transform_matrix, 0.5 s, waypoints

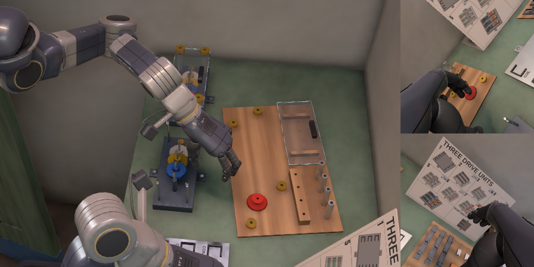R 492 -240 305, 0 0 -100, 100 0 0, 96, tips 15 -12 123, 21 106 124, 4 106 125, -13 107 122, -28 104 102. L 489 139 119, 4 0 -100, -93 37 -4, 58, tips 15 -10 125, 23 -83 125, 6 -84 126, -10 -40 66, -22 -39 60. Base. Camera 523 -634 1166, -5 64 -77, 100 9 1
right matrix: 0.001 1.000 -0.002 0.492 1.000 -0.001 0.001 -0.240 0.001 -0.002 -1.000 0.305; gripper: 0.096; thumb: 0.015 -0.012 0.123; index: 0.021 0.106 0.124; middle: 0.004 0.106 0.125; ring: -0.013 0.107 0.122; little: -0.028 0.104 0.102
left matrix: -0.372 -0.927 0.040 0.489 -0.928 0.372 -0.002 0.139 -0.013 -0.038 -0.999 0.119; gripper: 0.058; thumb: 0.015 -0.010 0.125; index: 0.023 -0.083 0.125; middle: 0.006 -0.084 0.126; ring: -0.010 -0.040 0.066; little: -0.022 -0.039 0.060
base: 0.000 0.000 0.000

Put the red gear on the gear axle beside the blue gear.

right matrix: 0.001 1.000 0.000 0.491 1.000 -0.001 0.001 -0.240 0.001 0.000 -1.000 0.305
left matrix: -0.464 -0.886 0.005 0.590 -0.886 0.464 -0.004 0.134 0.001 -0.006 -1.000 0.078; gripper: 0.036; thumb: 0.015 -0.021 0.125; index: 0.023 -0.072 0.125; middle: 0.006 -0.071 0.126; little: -0.021 -0.039 0.059
